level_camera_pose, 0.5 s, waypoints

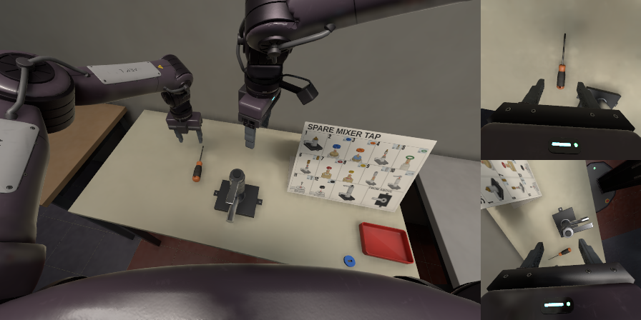R 42 342 319, 0 100 0, -48 0 -88, 70. L -192 557 484, 0 100 0, 100 0 -5, 66. Base. Head 0 55. Camera 734, 0 82 57, 100 0 0
R511586330500600500452500412070 L452639371500600500600500495066 B500500500 E500500

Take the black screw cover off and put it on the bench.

R504603332500600500536500407050 L452663373500600500600500495066
